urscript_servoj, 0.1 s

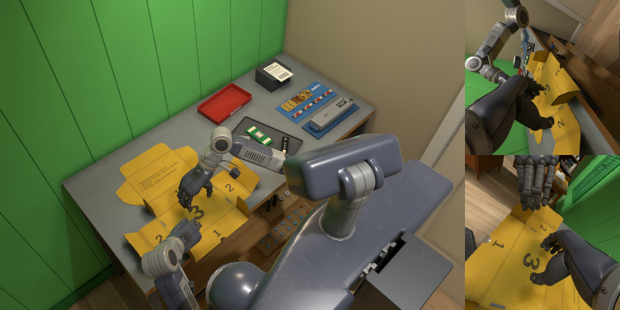R joints 14 50 -49 81 65 -86 -41, 483 19 76, 0 0 -100, 7 100 0, 62, tips 15 8 125, 21 85 126, 4 84 125, -12 83 122, -27 84 109. L joints 70 20 -61 128 58 -98 -78, 388 154 107, 52 0 -85, 0 100 0, 65, tips 15 -10 125, 21 -93 128, 4 -86 126, -12 -87 122, -28 -87 109. Torso joints 551. Base. Camera -107 391 1147, 48 -42 -77, -67 -74 -1
servoj([0.2487, 0.8796, -0.8592, 1.4196, 1.1332, -1.5061, -0.7142]) # right
rq_move(91) # right
set_thumb([0.015, 0.008, 0.125]) # right
set_index([0.021, 0.085, 0.126]) # right
set_middle([0.004, 0.084, 0.125]) # right
set_ring([-0.012, 0.083, 0.122]) # right
set_little([-0.027, 0.084, 0.109]) # right
servoj([1.2208, 0.3418, -1.0612, 2.2352, 1.0130, -1.7055, -1.3541]) # left
rq_move(83) # left
set_thumb([0.015, -0.010, 0.125]) # left
set_index([0.021, -0.093, 0.128]) # left
set_middle([0.004, -0.086, 0.126]) # left
set_ring([-0.012, -0.087, 0.122]) # left
set_little([-0.028, -0.087, 0.109]) # left
set_torso([0.551])
set_base([0.000, 0.000, 0.0000])

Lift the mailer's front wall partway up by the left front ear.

servoj([0.2427, 0.8302, -0.8784, 1.3906, 1.1006, -1.4531, -0.7545]) # right
rq_move(108) # right
set_thumb([0.015, 0.011, 0.125]) # right
set_index([0.021, 0.081, 0.126]) # right
set_middle([0.004, 0.081, 0.125]) # right
set_ring([-0.012, 0.081, 0.122]) # right
set_little([-0.028, 0.083, 0.109]) # right
servoj([1.2469, 0.3073, -1.0750, 2.2429, 0.9908, -1.7090, -1.3912]) # left
rq_move(96) # left
set_thumb([0.015, -0.013, 0.125]) # left
set_index([0.021, -0.091, 0.125]) # left
set_middle([0.004, -0.082, 0.126]) # left
set_ring([-0.013, -0.082, 0.122]) # left
set_little([-0.028, -0.084, 0.109]) # left
